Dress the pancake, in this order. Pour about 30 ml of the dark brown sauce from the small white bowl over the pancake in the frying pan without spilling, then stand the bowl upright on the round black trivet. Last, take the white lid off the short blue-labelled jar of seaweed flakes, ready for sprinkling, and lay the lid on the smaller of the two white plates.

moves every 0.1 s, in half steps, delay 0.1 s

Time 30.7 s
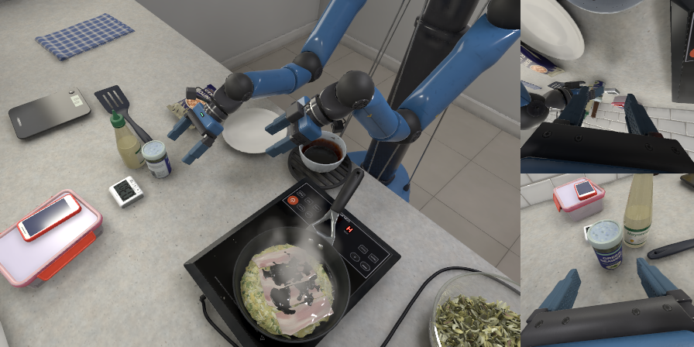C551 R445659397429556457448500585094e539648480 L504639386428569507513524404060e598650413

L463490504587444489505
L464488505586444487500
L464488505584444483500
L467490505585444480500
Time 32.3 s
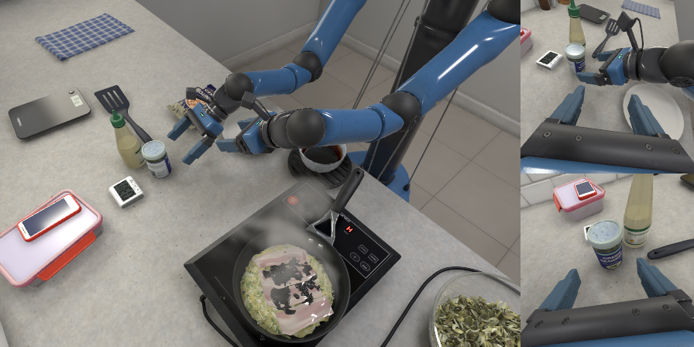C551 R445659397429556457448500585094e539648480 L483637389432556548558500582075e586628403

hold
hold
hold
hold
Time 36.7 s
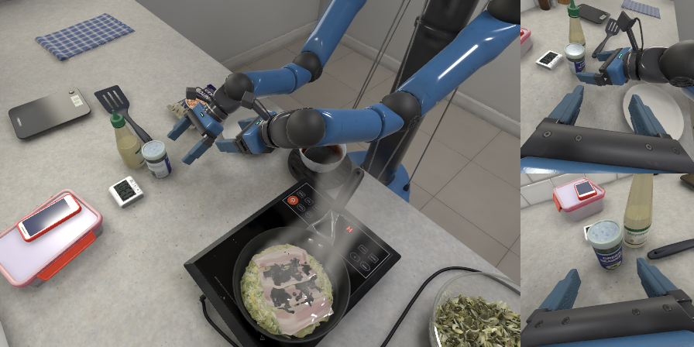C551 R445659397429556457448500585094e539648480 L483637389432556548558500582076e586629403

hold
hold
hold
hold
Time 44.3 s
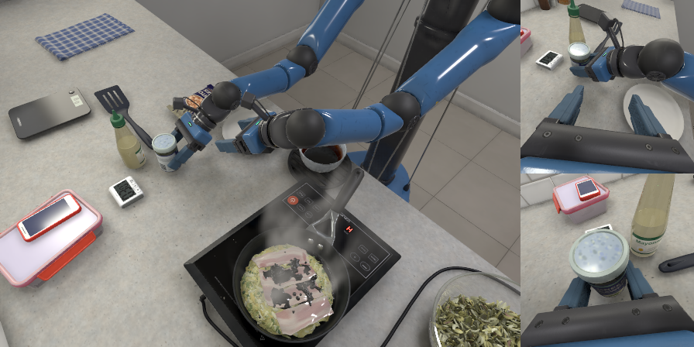C551 R443662392431556454444500583056e536645477 L483637389432556548558500582076e586629403

R607500514500488500500
R603502515500488500500
R591502512500490500500
R568502509500492500500
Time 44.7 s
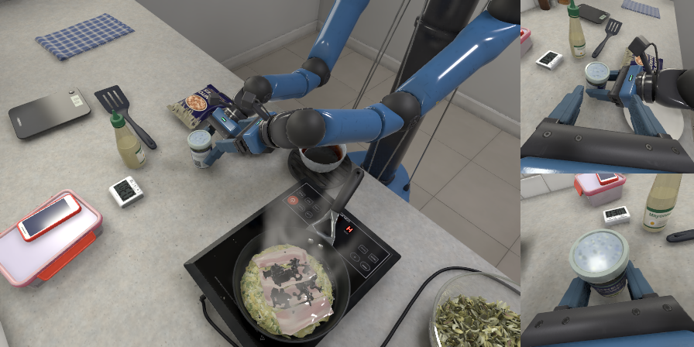C551 R465662395435556448437500578056e549658485 L483637389432556548558500582076e586629403

R544502506
R524500503500498500500
hold
hold
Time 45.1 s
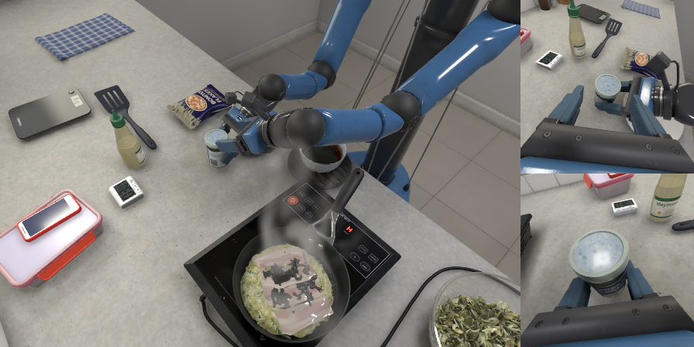C551 R471663396436556447436500577056e552660487 L483637389432556548558500582076e586629403

hold
hold
hold
hold
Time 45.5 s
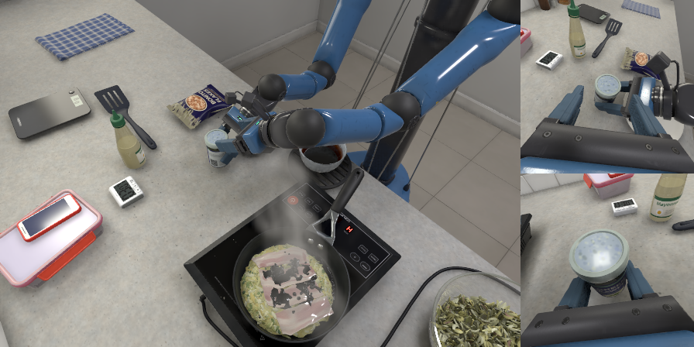C551 R471663396436556447436500577056e552660487 L483637389432556548558500582076e586629403

hold
hold
hold
hold
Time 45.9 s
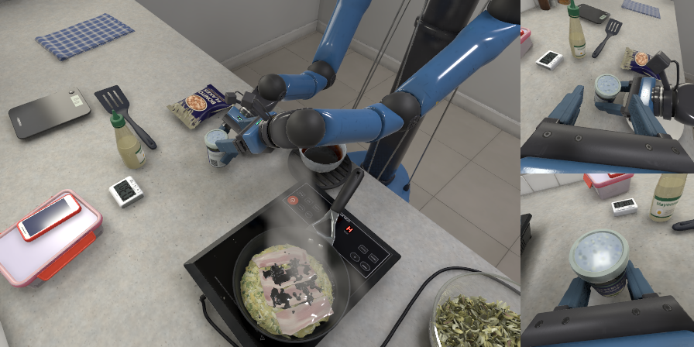C551 R471663396436556447436500577056e552660487 L483637389432556548558500582076e586629403

hold
hold
hold
hold
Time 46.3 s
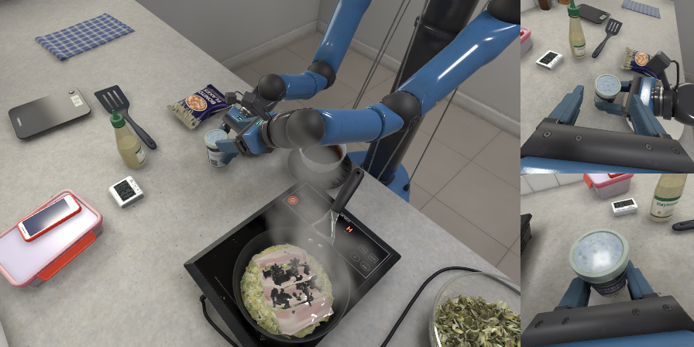C551 R471663396436556447436500577056e552660487 L483637389432556548558500582076e586629403

hold
hold
L497500506
L491502508
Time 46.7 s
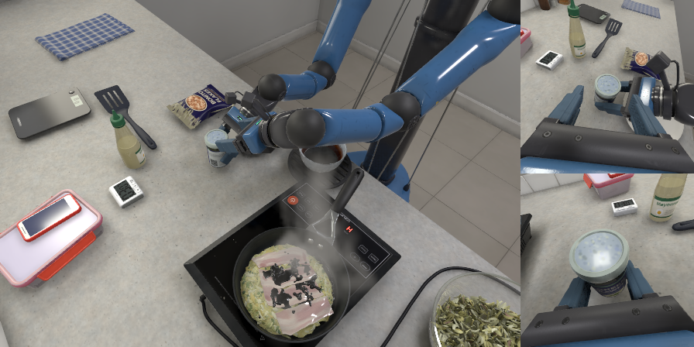C551 R471663395436556447436500577056e552660487 L482637389432556548558500582076e586629403

L482504516
L475506520
L471510524
L471512524
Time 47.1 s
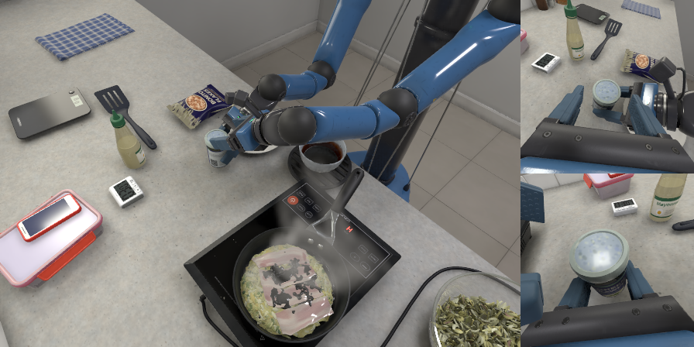C551 R471663396436556447436500577056e552660487 L477639394432556548558500582076e583626405

L476518519
L481520515
L484520512
L487516509
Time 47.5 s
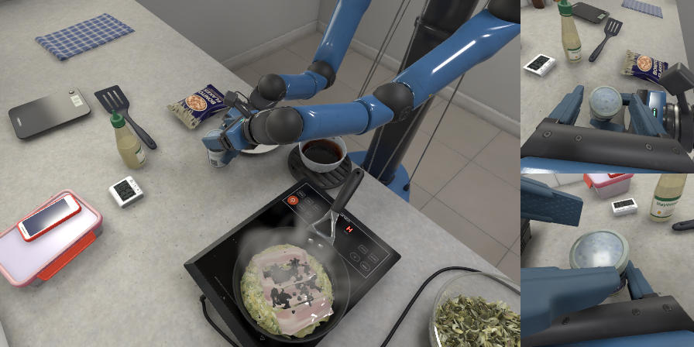C551 R471663396436556447436500577056e552660487 L472643397432556548558500582076e581624407

L493512507
L496506504
L498504504
hold
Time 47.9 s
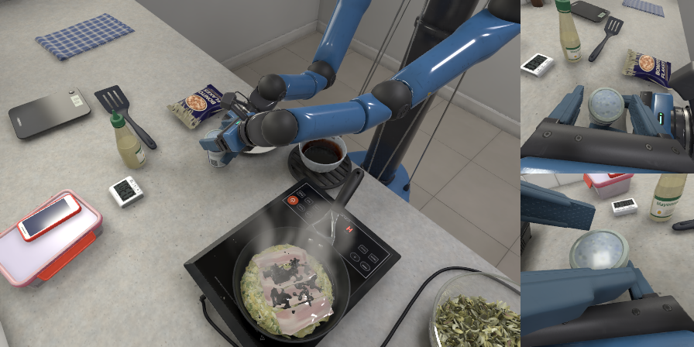C551 R471663396436556447436500577056e552660487 L471645398432556548558500582076e580624408

hold
L500500500501500501460
L500500500501500501460
L500500500500500500460
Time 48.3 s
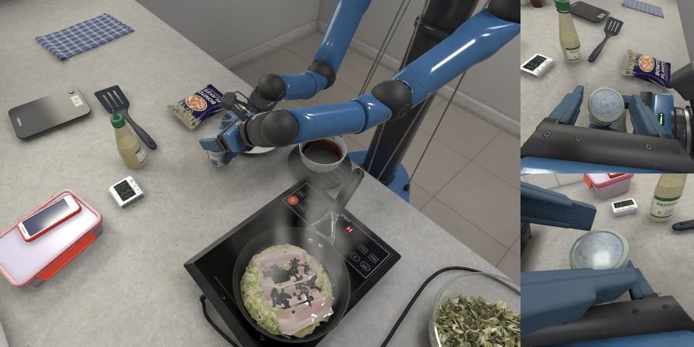C551 R471663396436555447436500577056e552660487 L471645398432555548558500582069e581624407

L501498501500500500460
L501498501500500500490
L501498501500500500490
L500498500500500500490
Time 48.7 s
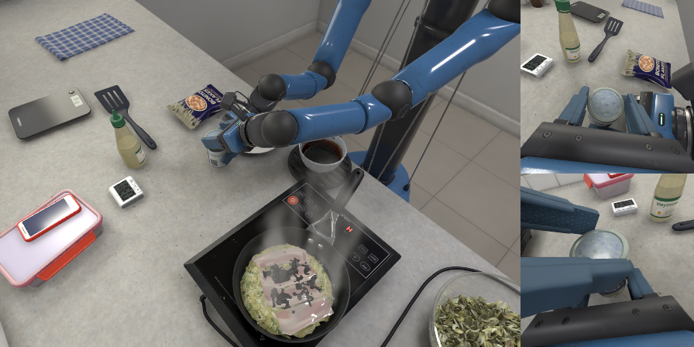C551 R471663396436556447436500577056e552660487 L471645398432556548558500582060e581624407

hold
hold
hold
hold
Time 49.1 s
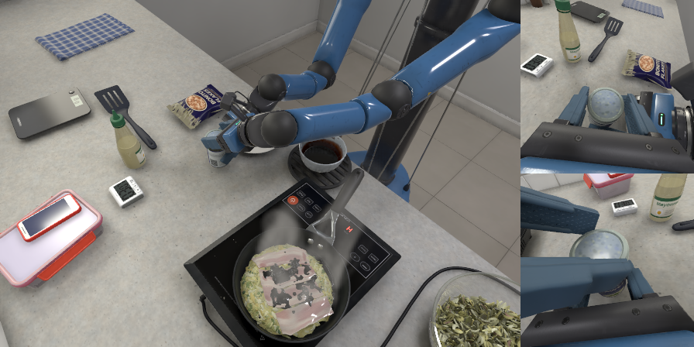C551 R471663396436556447436500577056e552660487 L471646398432556548558500582060e580623407

hold
hold
hold
hold
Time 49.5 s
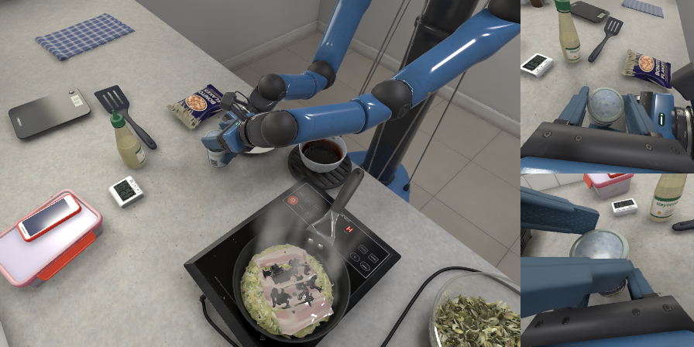C551 R471663396436556447436500577056e552660487 L471646398432556548558500582060e580623407

L501496501
L501494501
L501492501
L500488500
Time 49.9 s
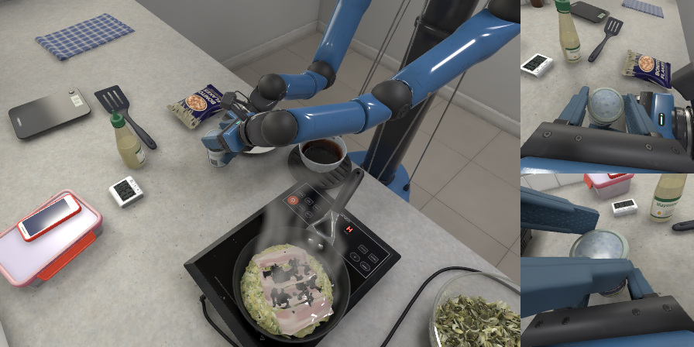C551 R471662396436556447436500577056e552660487 L471645398432555548558500582060e580624407

L503482500
L506480497
L507478496
L507478496
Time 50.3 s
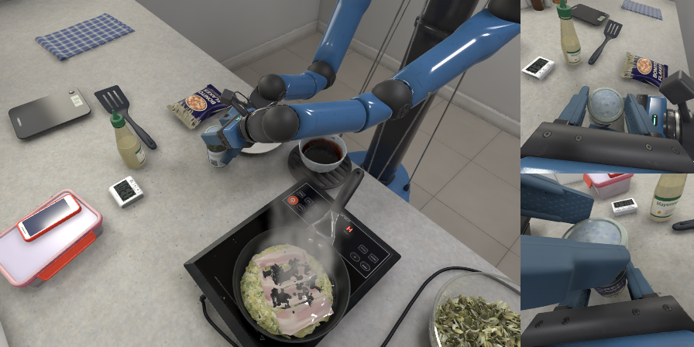C551 R471663396436556447436500577056e552660487 L472641398432555548558500582060e580623407

L507482496
L506488497
L501492499
hold
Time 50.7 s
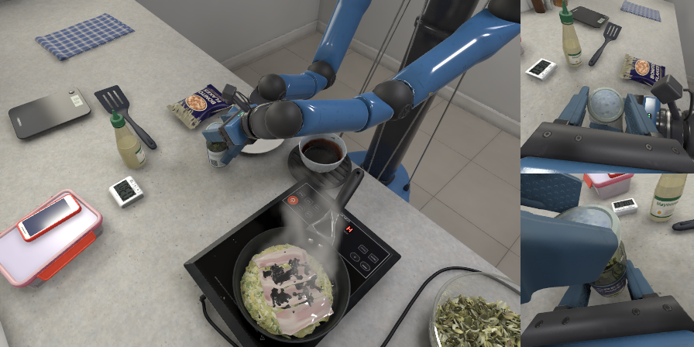C551 R471663396436556447436500577056e552660487 L473638397432556548558500582060e581623406

hold
hold
hold
hold
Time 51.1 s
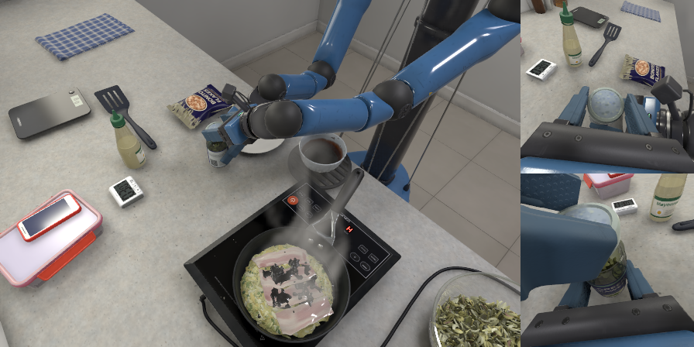C551 R471663396436556447436500577056e552660487 L472638397432555548558500582060e581623406

hold
hold
L509498495
R500498500 L518498490
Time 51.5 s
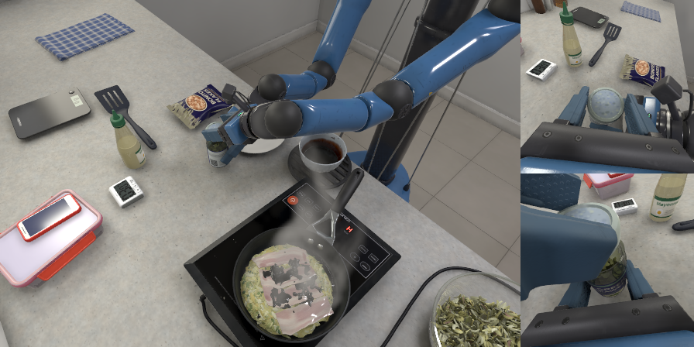C551 R471663396436556447436500577056e552660487 L473638396432556548558500582060e581623406

R490498498 L532496482
R473498497500502500500 L545494475
R448496493500506500500 L551496478500498500500
R427494488499508501500 L550498490500494500500
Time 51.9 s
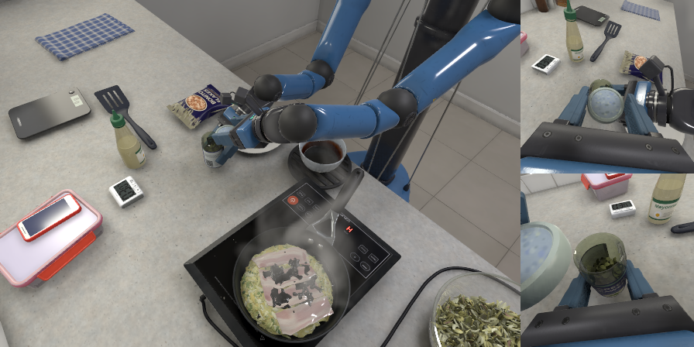C551 R465663395435556448438500578056e549657484 L482637392432556547557500582060e586630404

R409496488500510500500 L543500509500490500500
R396496489500512500500 L538504525500488500500
R396496489499512501500 L535506533500488500500
R404498490499510501500 L535506536500488500500
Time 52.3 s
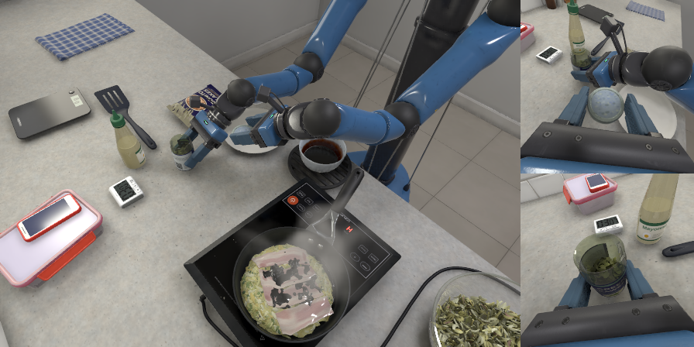C551 R443662392431556454444500583056e536644477 L491638395427556541549501587060e593643409

R427506491500508500500 L535504539500488500500
R449514495500506500500 L535504539500486500500
R475518499 L535504536501486499500
R492518500 L535504536501488499500
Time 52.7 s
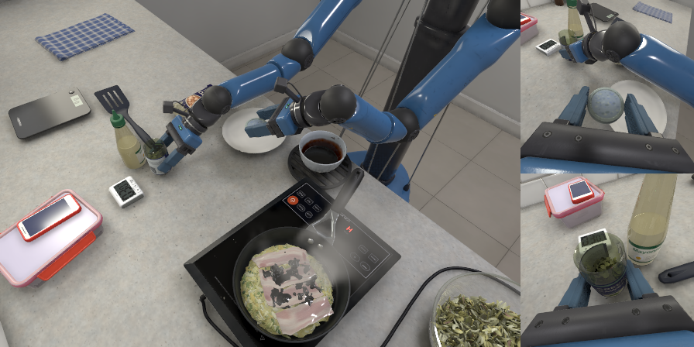C551 R430666390429556457448500585056e528632473 L499639403424556533540500592060e600653416

R500512500 L531504531500488500500
R503506500 L527504527500490500500
L519504521500494500500
R500500500 L511502512500496500500
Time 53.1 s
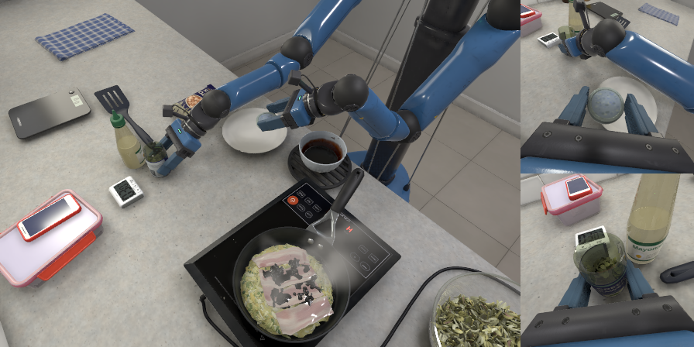C551 R430668390429556457448500585056e528632473 L505640409421556527532500595060e605659422

L504500504
R500498500
hold
hold
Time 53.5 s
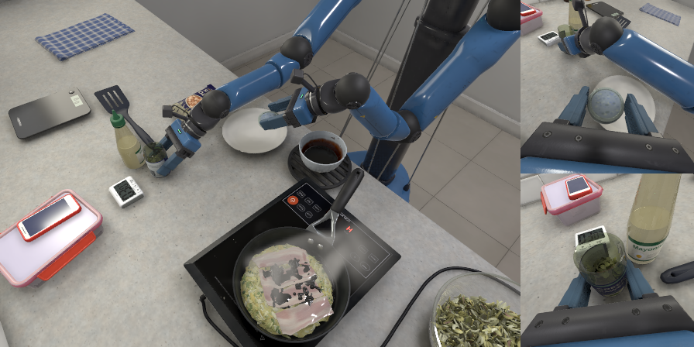C551 R430668390429556457448500585056e528632473 L505640410421556526532500595060e605659422

R501498501500500500529
hold
hold
hold
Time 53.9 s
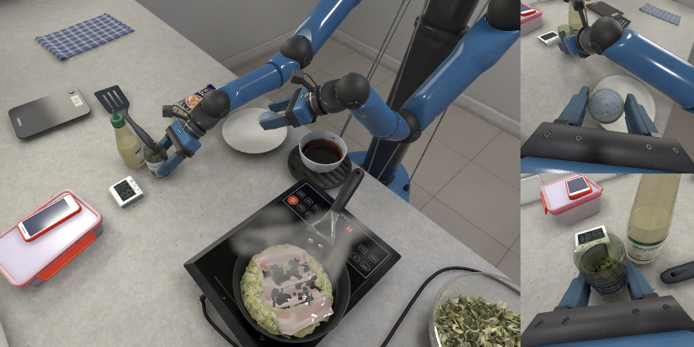C551 R430668390429556457448500585061e528632473 L505640410421556526532500595060e605659422

hold
hold
hold
hold
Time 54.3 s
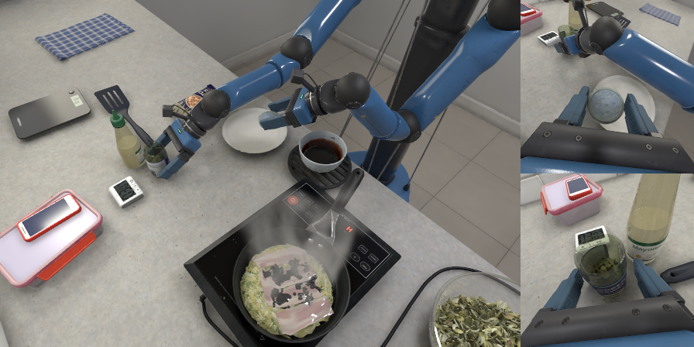C551 R430668390429556457448500585085e528632473 L505640410421556526532500595060e605659422

hold
hold
L501500501
R507496505 L500504508500498500500
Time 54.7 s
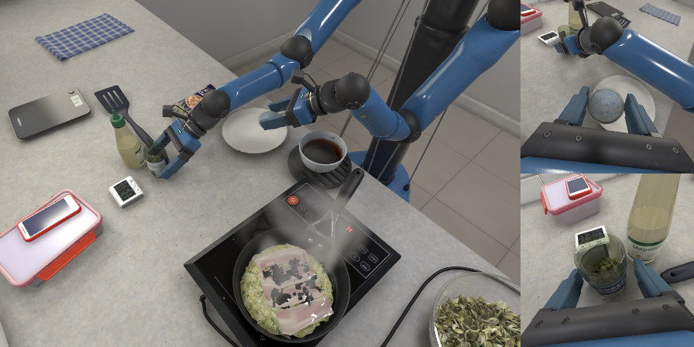C551 R430668390429556457448500585085e528632473 L505640410421556526532500595060e605659422

R515490508 L498510515500496500500
R529482517 L494520529500492500500
R541474528 L492530542500488500500
R546468539500502500500 L490538555500484500500
